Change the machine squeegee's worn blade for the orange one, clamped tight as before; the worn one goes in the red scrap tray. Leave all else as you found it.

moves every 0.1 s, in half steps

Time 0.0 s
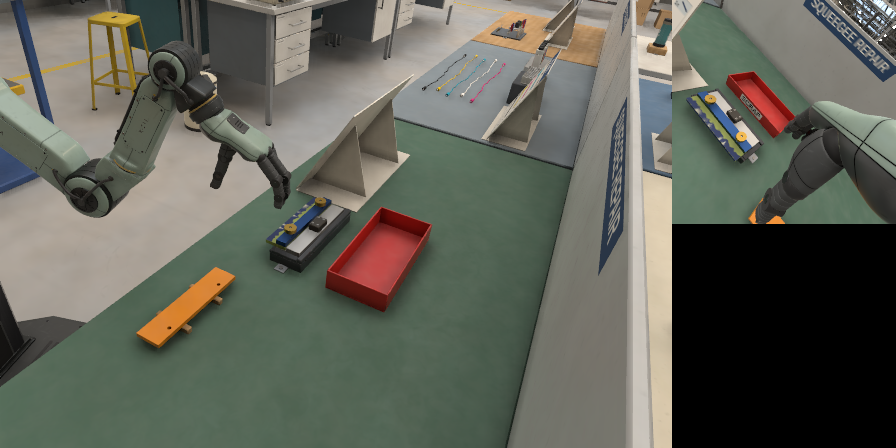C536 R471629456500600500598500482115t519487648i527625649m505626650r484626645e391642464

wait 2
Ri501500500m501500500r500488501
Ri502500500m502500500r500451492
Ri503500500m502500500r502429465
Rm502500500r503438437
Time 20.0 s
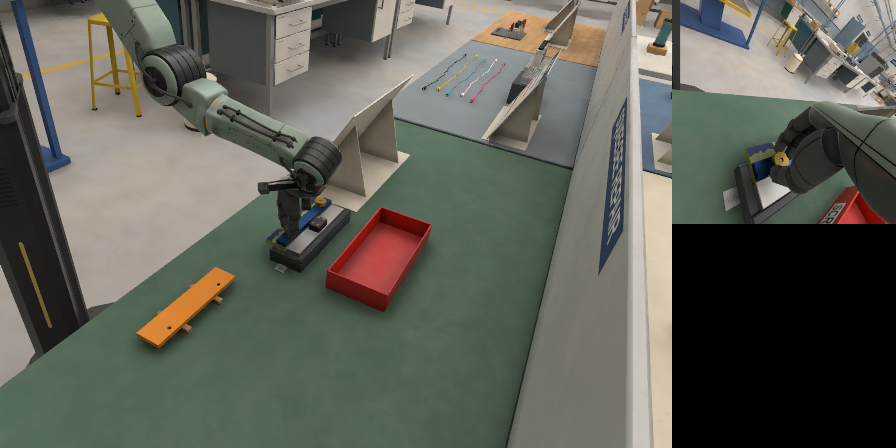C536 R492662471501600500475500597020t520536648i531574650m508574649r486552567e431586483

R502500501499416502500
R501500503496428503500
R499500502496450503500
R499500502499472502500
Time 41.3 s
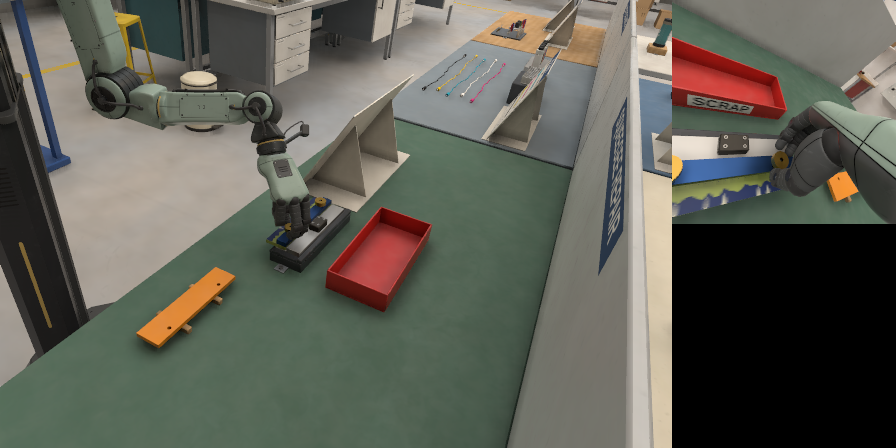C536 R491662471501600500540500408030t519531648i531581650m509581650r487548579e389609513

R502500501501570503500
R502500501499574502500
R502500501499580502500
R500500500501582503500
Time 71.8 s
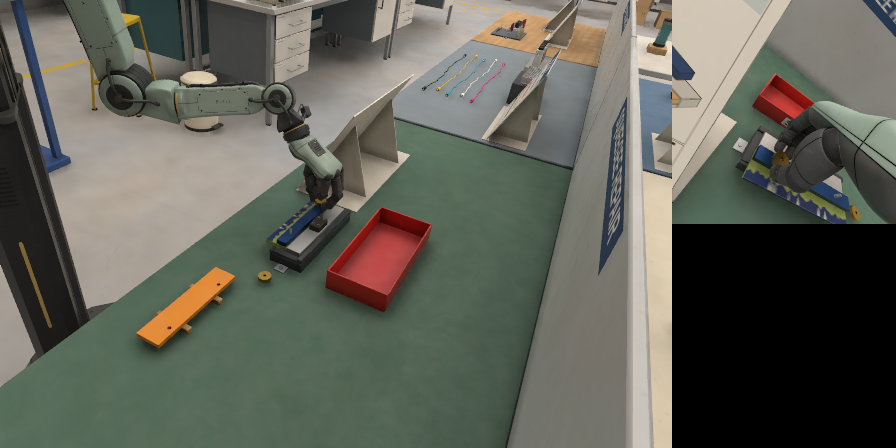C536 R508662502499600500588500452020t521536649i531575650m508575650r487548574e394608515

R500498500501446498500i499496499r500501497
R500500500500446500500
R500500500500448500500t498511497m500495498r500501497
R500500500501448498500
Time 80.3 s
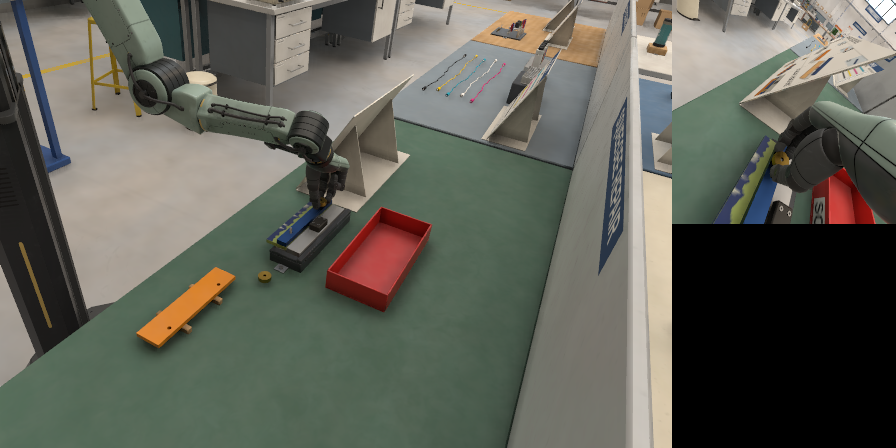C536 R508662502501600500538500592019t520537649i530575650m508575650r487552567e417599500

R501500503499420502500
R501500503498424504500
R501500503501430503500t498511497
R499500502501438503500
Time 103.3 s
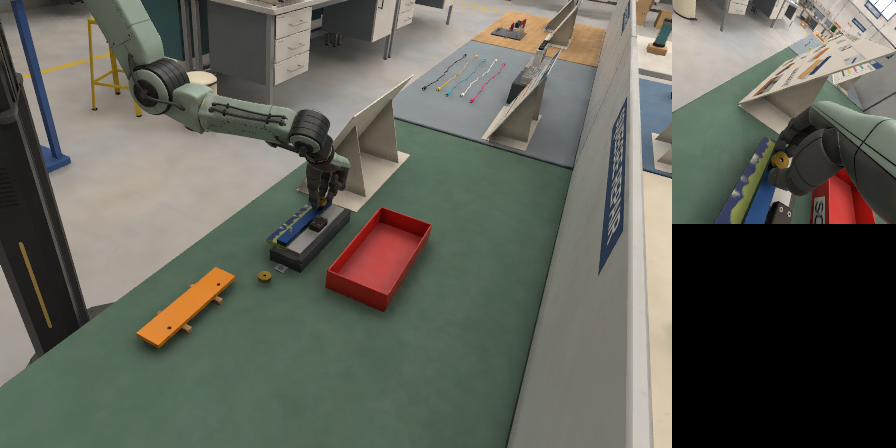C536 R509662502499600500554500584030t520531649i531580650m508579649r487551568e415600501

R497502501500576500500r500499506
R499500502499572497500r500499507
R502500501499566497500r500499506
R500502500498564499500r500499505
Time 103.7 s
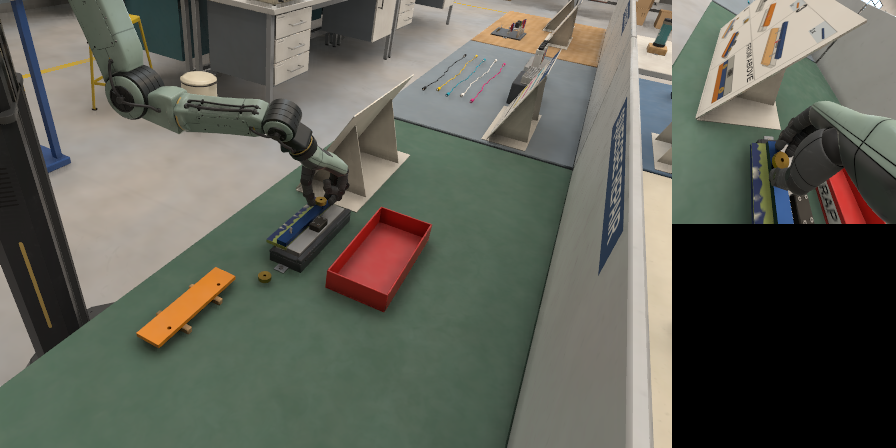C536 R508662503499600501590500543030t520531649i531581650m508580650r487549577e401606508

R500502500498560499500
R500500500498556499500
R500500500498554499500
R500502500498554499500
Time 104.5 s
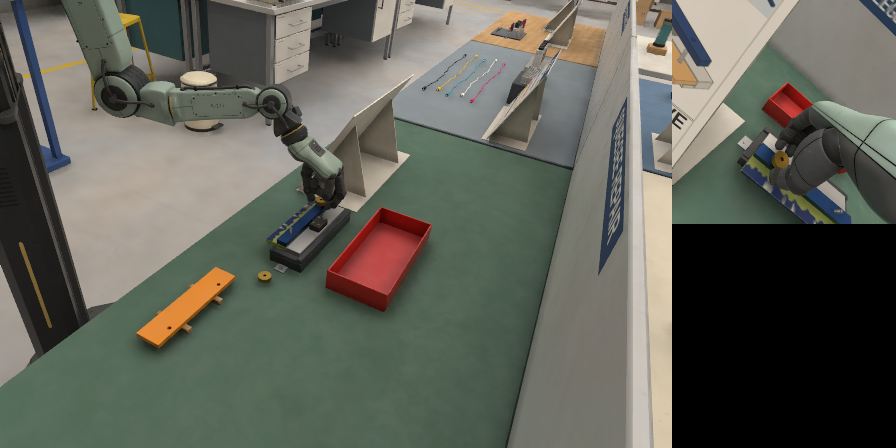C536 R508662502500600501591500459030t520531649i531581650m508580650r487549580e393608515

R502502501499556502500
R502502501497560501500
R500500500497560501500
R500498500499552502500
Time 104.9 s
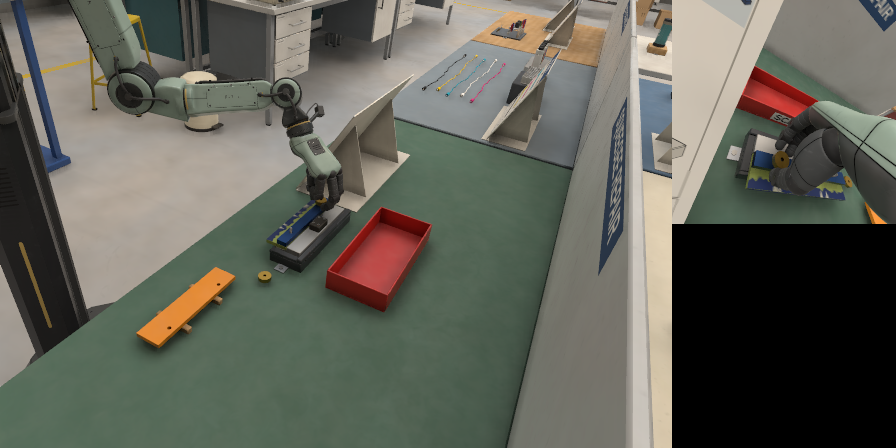C536 R508662502501600500564500423030t520531649i531581650m508580650r487549580e399607517

R499500502499540502500
R500500500499520502500
R500500500499506502500
hold
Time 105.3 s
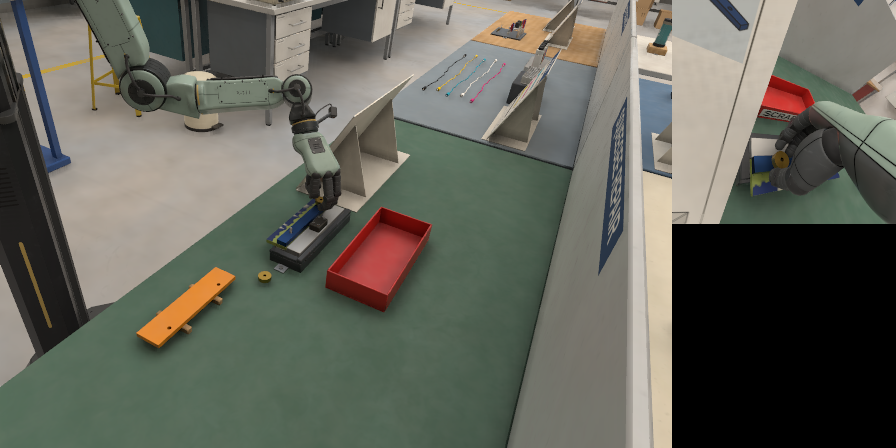C536 R508662502500600500548500412030t520531649i531581650m508580650r487549580e404605519

hold
R500500500500498500500t500503500i500497500m500498500
R500500500500496500500t500506500i500493500m500495500
Rt500506500m500495500
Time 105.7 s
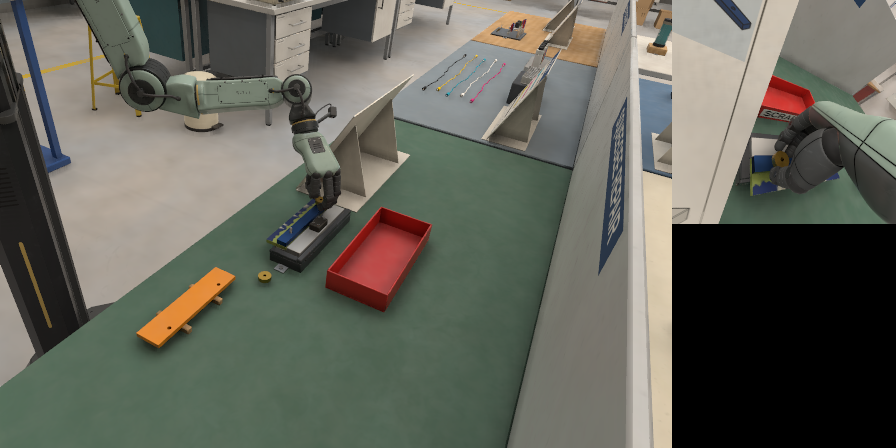C536 R508662502500600500549500413023t520535649i531577651m508577650r487549580e404605519

R500500500500498500500t500505500i500493500m500495500
R500500500500494500500t500500499i500498500m500495500
R500500500500490500500t500503499i499497499m500499499
R500500500500480500500t500507498i499495498m500498498r500500499
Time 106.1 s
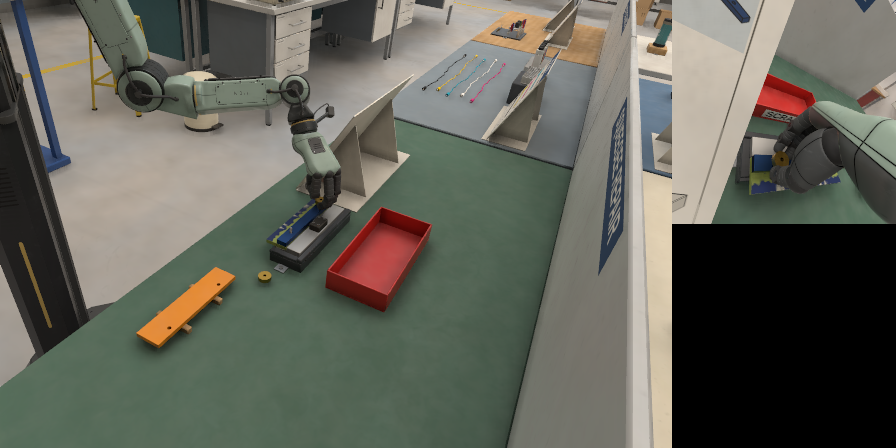C536 R508662502500600500555500416021t520535649i531575651m508575650r487549580e403606518

R500500500500468500500t500512497i499494498m500497498r500500496
R500500500500454500500t500510498m500497499
R500498500501442498500t500511497r500500496
R500498500501442498500m500496499r500500497
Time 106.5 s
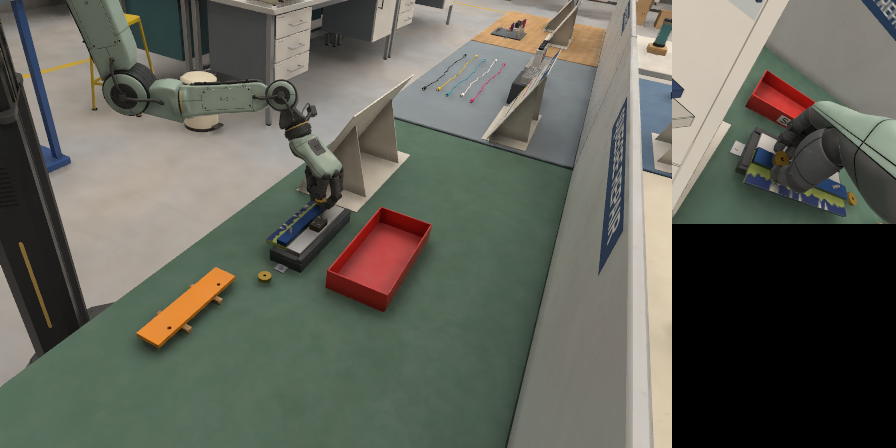C536 R508662503500600500582500442019t520536649i531574650m508575650r487549575e396608516

R500500500501444498500t501512497i499493498r500500497
R500500500500446500500r500500497
R500498500500446500500r500501497
R500500500501446498500r500501497
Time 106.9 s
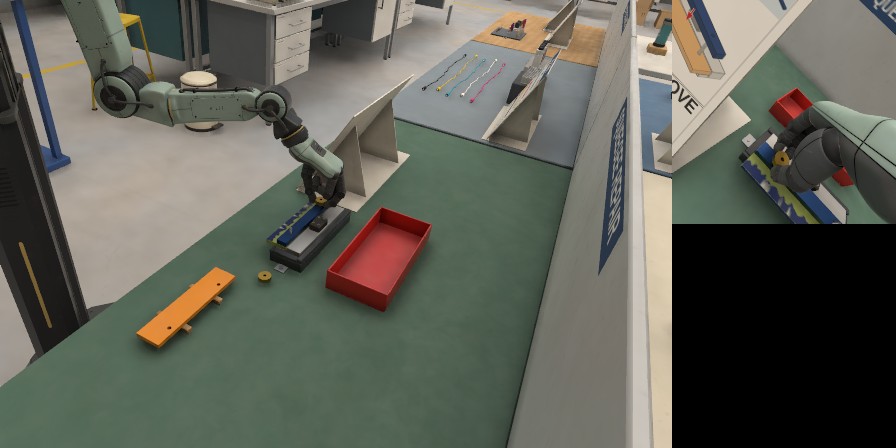C536 R508662503500600499598500481019t520536649i532574650m508575650r487550571e393608514

R500500500503448499500
R500498500502448501500r500501497
R500500500500446500500
R500500500500444500500
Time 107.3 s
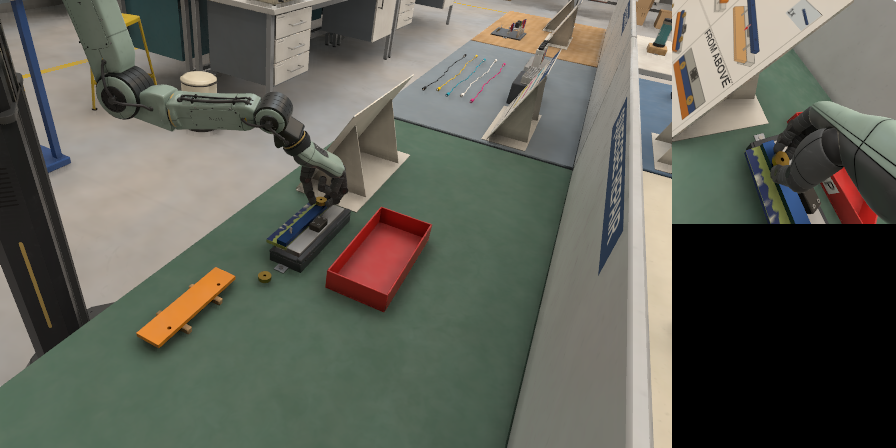C536 R508662502500600500597500523019t520536649i532574650m508575650r487551568e395608511

R500500500500440500500
R500500500500438500500
R500500500502436501500
R500500500501430503500
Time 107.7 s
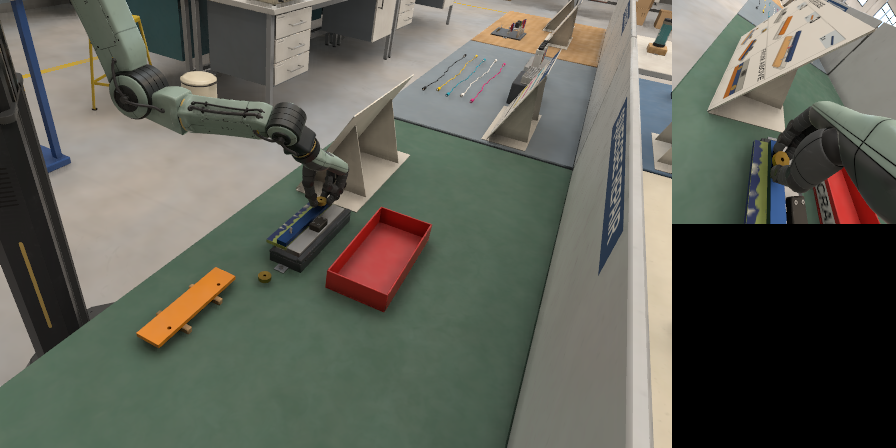C536 R508662502500600500575500566019t519536649i532574650m508575650r487551568e405605506

R500500500499426502500
R500500500500422500500
R500500500501420503500
R500500500501422503500
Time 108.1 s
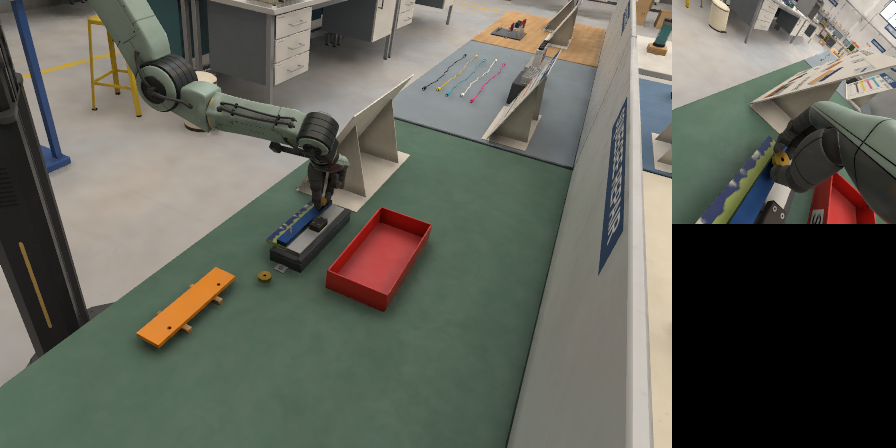C536 R508662502501600500524500597019t520536649i532574650m508574650r487551568e422596499

R500500500499424502500
R499498502499430502500
R499498502499438502500
R500500500499444502500
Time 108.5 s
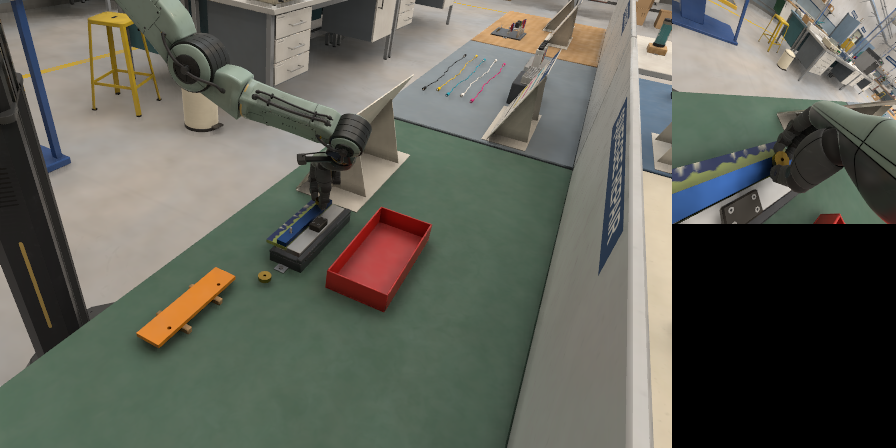C536 R508662502501600501478499598019t520536649i532574650m508574650r487551568e440583496

R499500502497454501500
R499500502497464501500
R499500502499480502500
hold
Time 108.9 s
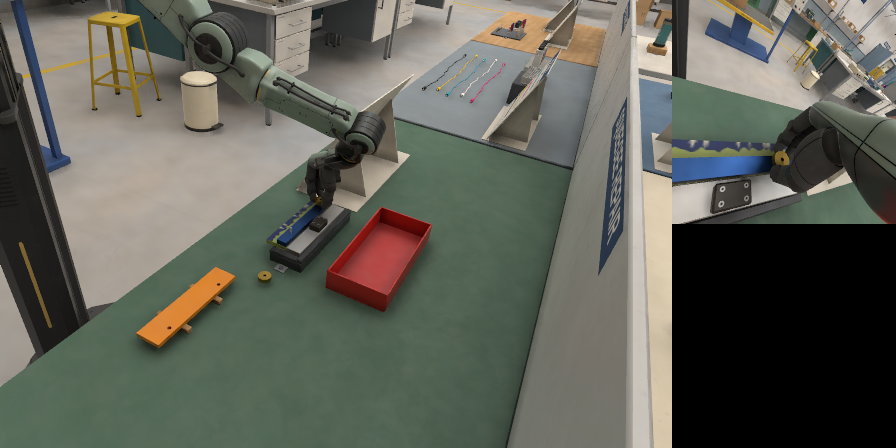C536 R508662502500600501453499588019t520536649i532574650m508574650r487551568e450572496

hold
Rt501511497m500496498r500501499
R499500502498502499500t501505499i499497499m500498499
R499500502498506499500t501500500i500501500m500501500r500499500
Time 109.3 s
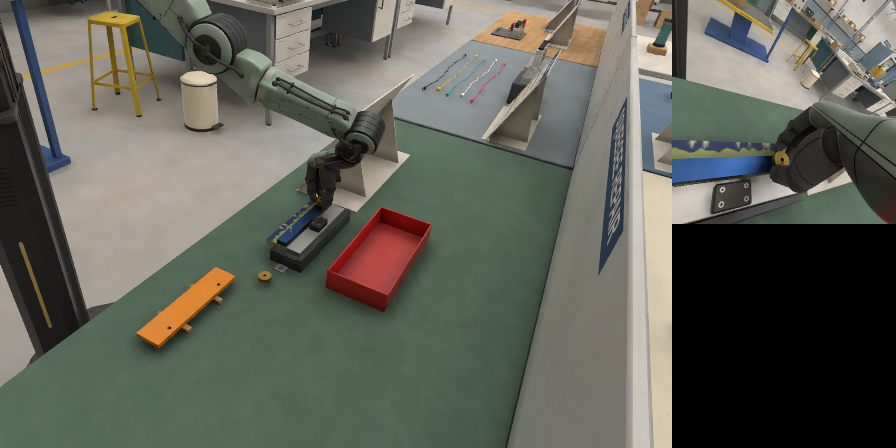C536 R508662502500600500453500588019t520536649i532574650m508574650r487552567e450573497

R500500500500518500500t500499500r500499501
R500500500500532500500i500501500m500501500
R498500499500546500500t500500499i500501500m500501500
R498500499500554500500t500499500i500502500m500502500
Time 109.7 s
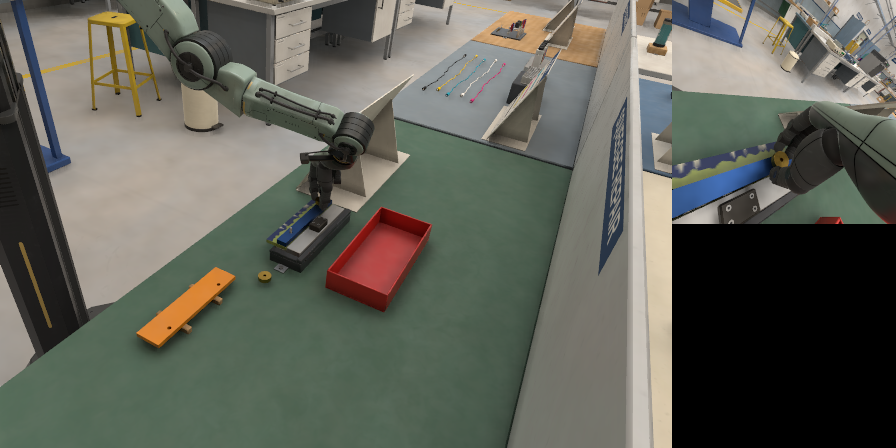C536 R508662502500600500480500598023t520533649i532576650m508576650r487551568e441581496

R498500499500562500500t500496500i500506500m500505500r500500501
R500500500500568500500t500496500m500505500r500499506
R500502500501572498500t500498500i499504500r500498507
R500502500501578498500t500501500m500501500r500498508
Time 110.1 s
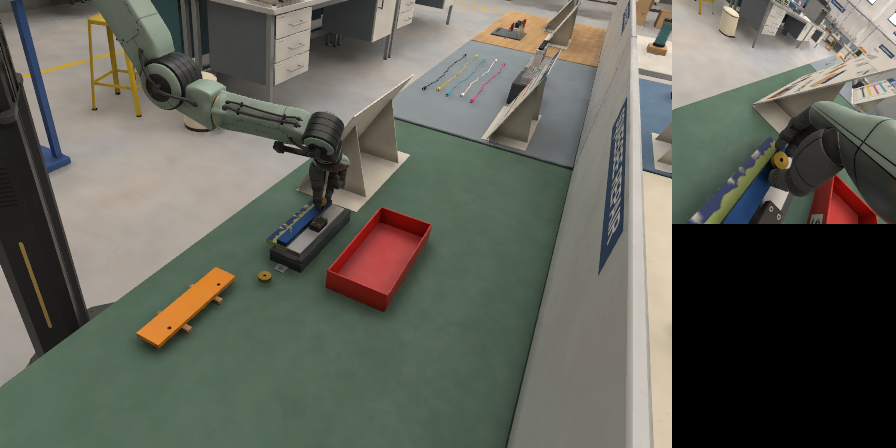C536 R509662503499600500533500594032t520530649i531581650m508581650r487549574e425594498

R498502499500582500500r500499506
R498500499498580499500r500500504
R499500502499576497500
R500502500499570497500r500500501
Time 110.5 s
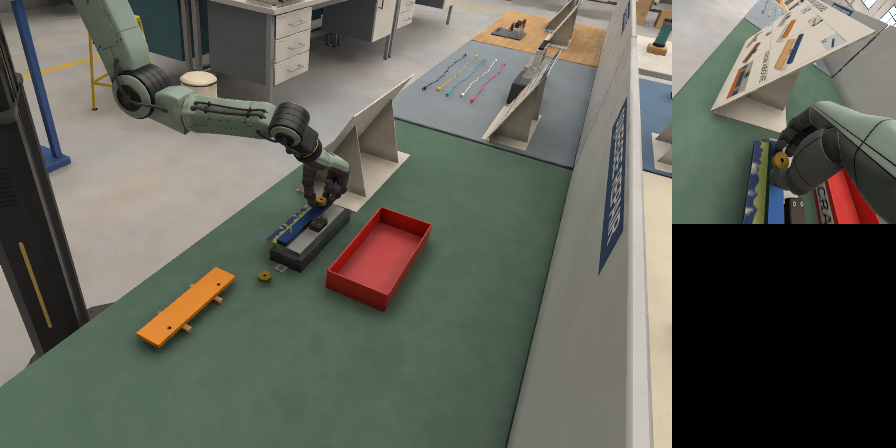C536 R508662503499600500577500564031t520531649i531581650m508581650r487548579e407604505

R500502500498566499500r500500501
R500502500498562499500
R500500500499558497500
R500500500498556499500
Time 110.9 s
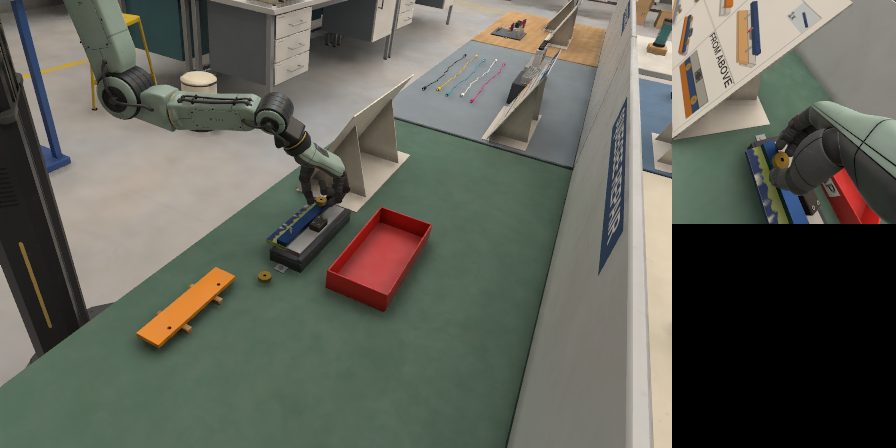C536 R508662503500600501598500520030t520531649i531581650m508581650r487548580e396607510

R500502500498554499500
R502502501498554499500
R503500499498554499500
R500500500497552501500
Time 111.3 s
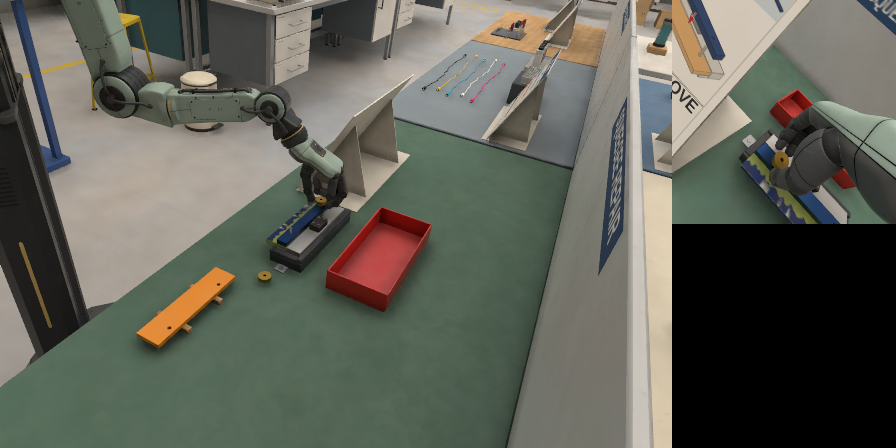C536 R508662502500600501596500473030t520531649i531581650m508581650r487548580e392608513

R500502500497552501500
R502500501498554499500
R500500500500556500500
R500500500499560502500
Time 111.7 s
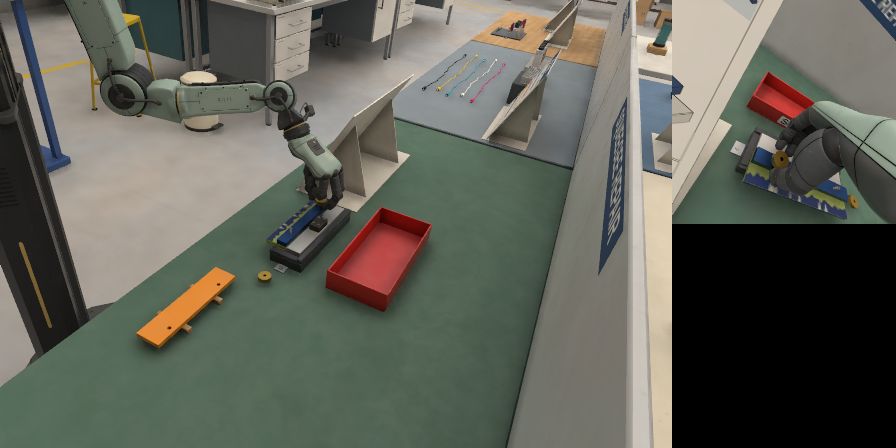C536 R508662502501600501576500435030t520531649i531581650m508581650r487548580e395608516

R502500501499560502500
R502500501499552502500
R500500500499540502500
R500500500499520502500
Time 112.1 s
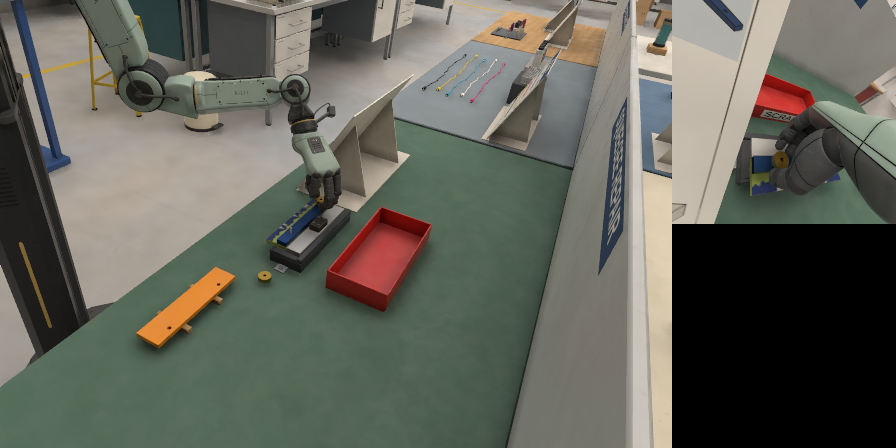C536 R508662502501600501549500413030t520531649i531581650m508581650r487548580e403606518

R500500500499506502500
hold
hold
R499502502500498500500t500502500i500496500m500498500
Rt500506500i500493500m500495500
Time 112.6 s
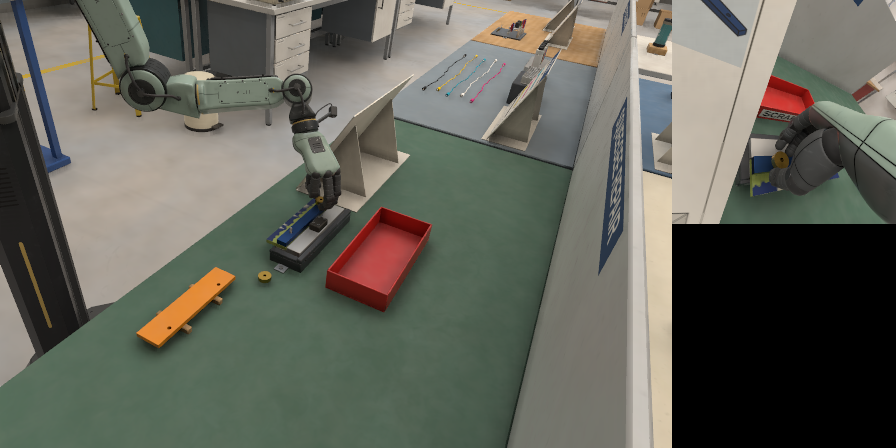C536 R508662502500600500548500412030t520532649i531581650m508580650r487548580e404605519

R500500500500496500500m500495500
Rt499505500i500493500m500495500
R500500500500496500500t500500499i500498499m500495500
R500500500500490500500t500502499i500497499m500499500
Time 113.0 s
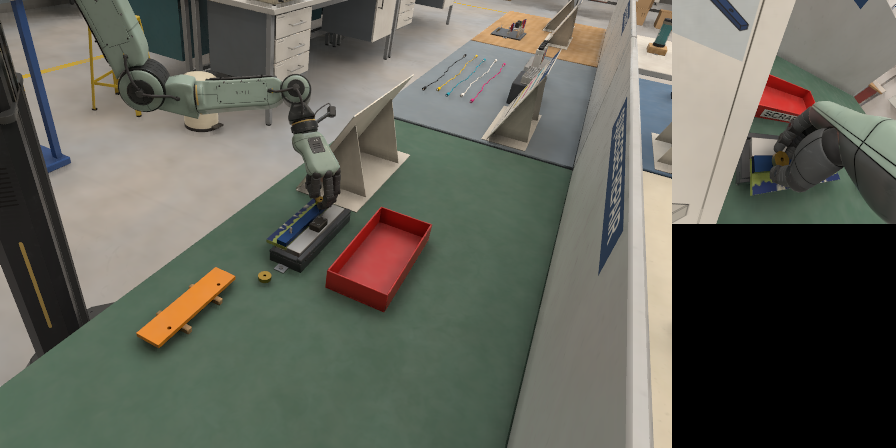C536 R508662503500600500550500414021t520535649i531575651m508575650r487548580e403606518

R500500500500478500500t500506498i499496498m500498499r500500499
R500500500500468500500t500511498i499494499m500498499r500500497
R500500500500454500500t500510498m500497499r500500496
R500500500500444500500t500510498
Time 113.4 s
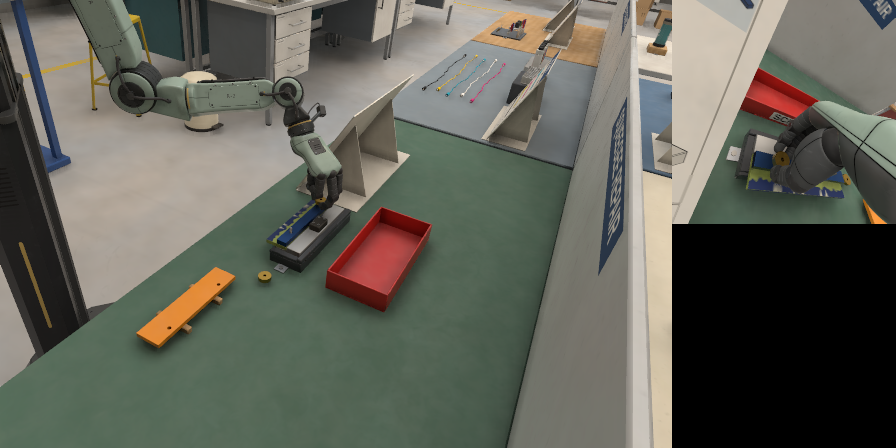C536 R508662503500600500570500429020t520536649i531574651m508575650r487549577e398607517

R498500499500442500500t501511497i499494498m500496498r500500497
R500500500501444498500t501512497i499493498r500500497
R500500500501446498500r500500497
R500500500500446500500r500501497
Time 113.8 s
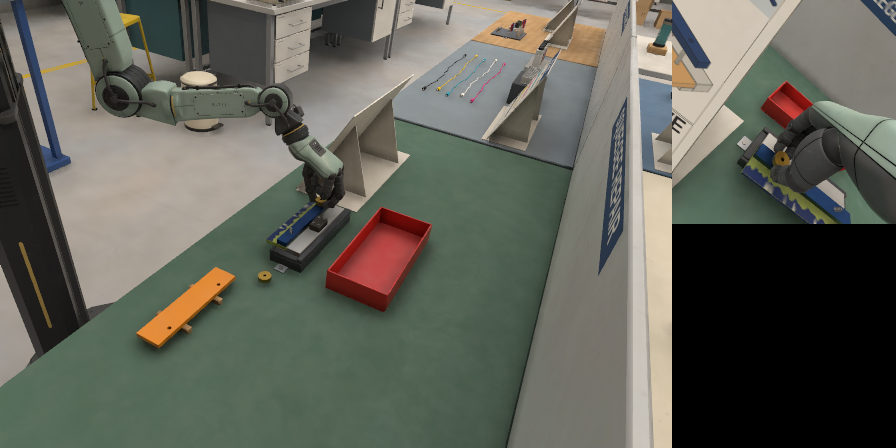C536 R508662503500600500594500466019t520536649i531574650m508575650r487549573e393608514

R500500500500446500500r500501497
R500500500503446499500r500501497
R500500500502446501500
R500500500500446500500r500501497
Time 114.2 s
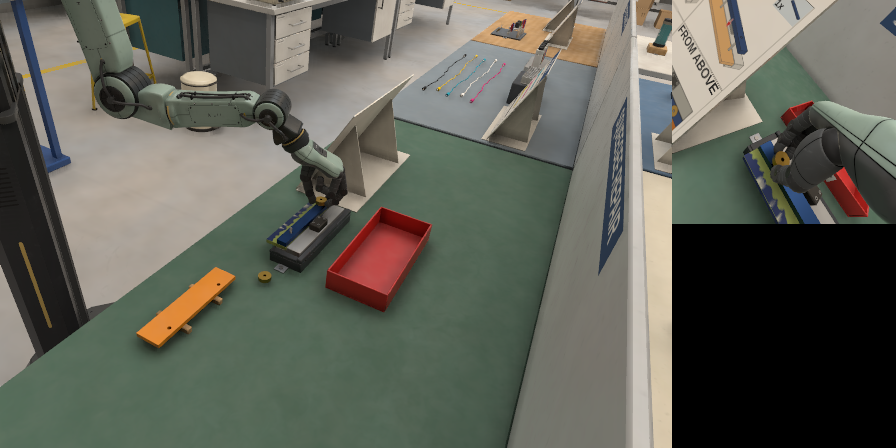C536 R508662503500600500600500507019t520536649i531574651m508575650r487550570e394608512

R500500500500446500500
R500500500500442500500
R500500500502438501500r500501499
R500500500502434501500
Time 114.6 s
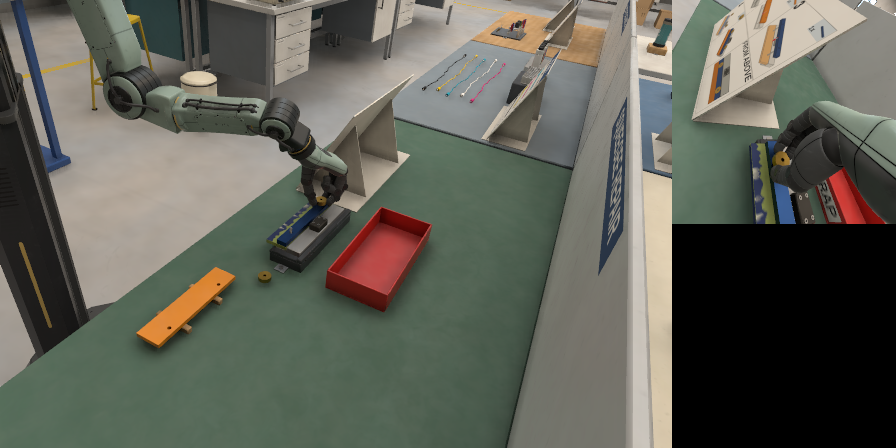C536 R508662503500600500587500550019t520536649i531574651m508575650r487551568e402606507

R500500500500430500500
R500500500499428502500
R500500500499422502500
R500500500501418503500
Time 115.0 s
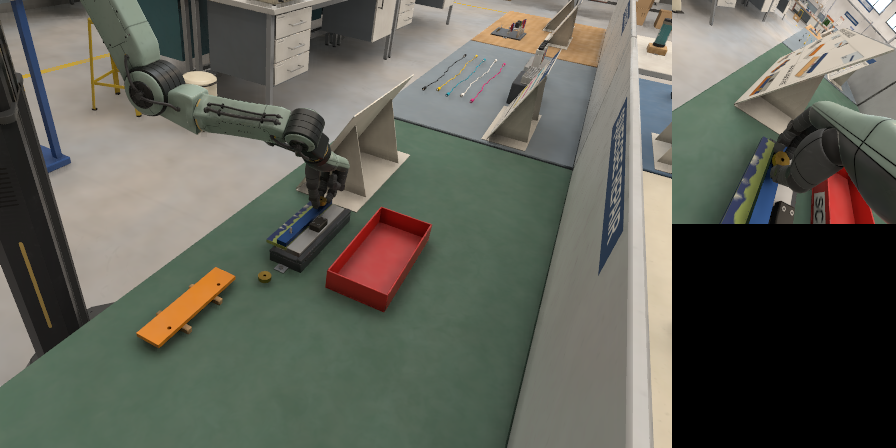C536 R508662502501600499546500589019t520536649i531573650m508575650r487551567e417599501

R502500501501422503500
R502500501499424502500
R500498500499430502500
R499500502499436502500
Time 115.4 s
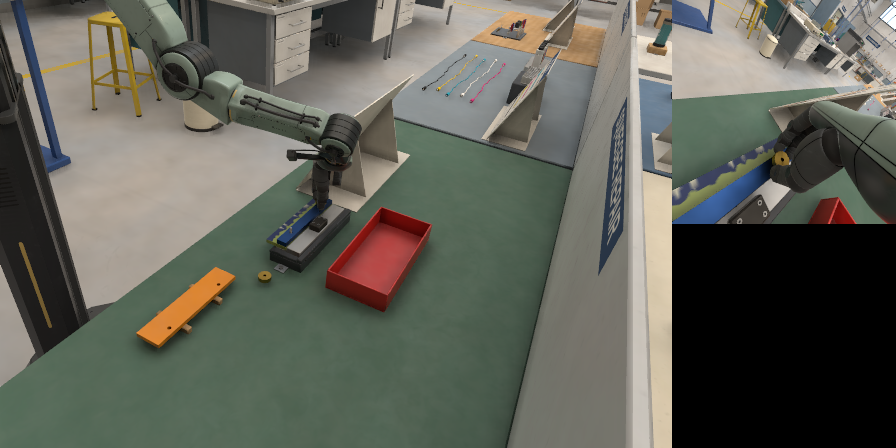C536 R508662502500600500489500599019t520536649i531574651m508575649r487551567e436586496

R499500502499442502500
R500500500497454501500
R499500502497466501500
R499498502497482501500
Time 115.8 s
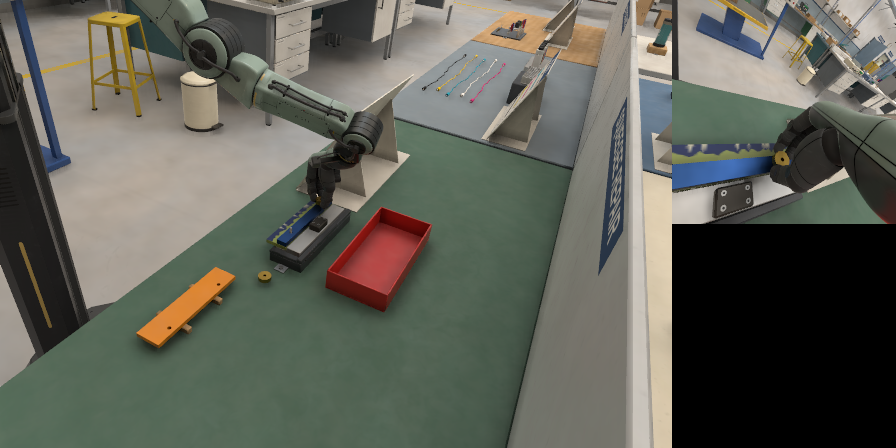C536 R508662502501600500455500589019t520536649i531574651m508575649r487551567e449574496

hold
hold
R499500502500502500500t501508498i499496498m500497499
R499500502500506500500t500502500i500499500m500499500
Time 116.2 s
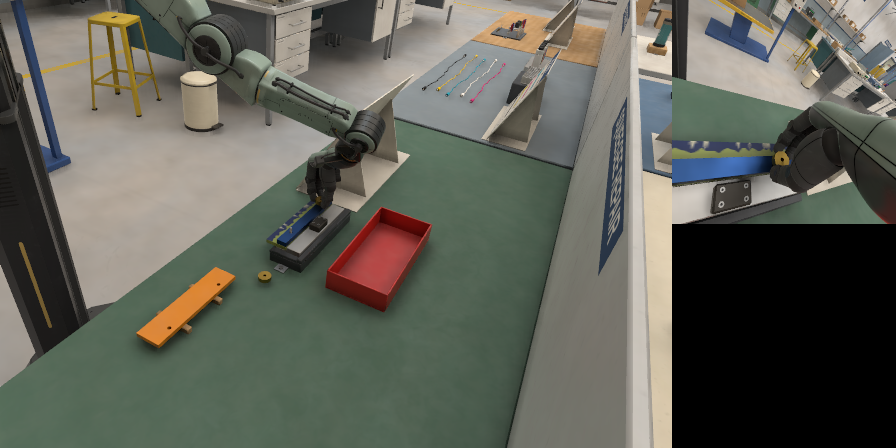C536 R508662502500600500453500588019t520536649i531574651m508575649r487551567e449573497

R500500500500518500500t500499500i500501500m500501500
R500500500500532500500
R500500500500544500500t500499500i500501500m500501500
R498500499500554500500i500501500m500502500
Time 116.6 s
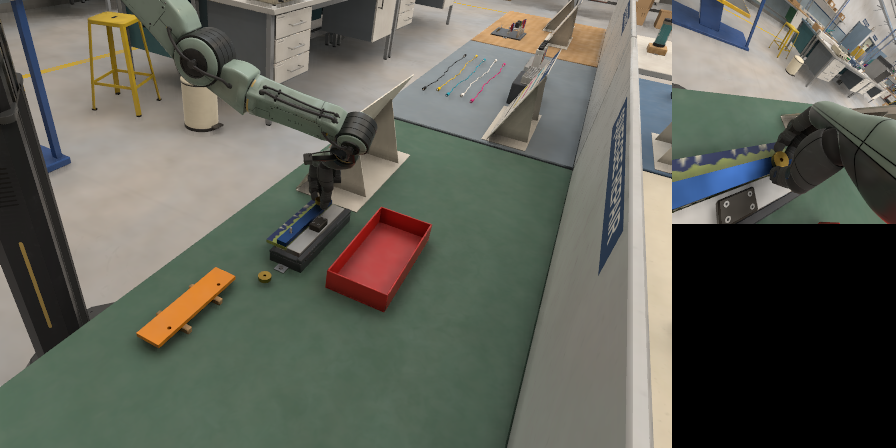C536 R509662503500600500470500595023t520534649i531575651m508575650r487551567e442581496

R498502499500562500500t501497500i500504500m500504500
R500502500500568500500t500496499i499507499m500505500r500498504
R500502500500572500500i499505499r500497507
R499502502501578498500t499500500m500502500r500497508
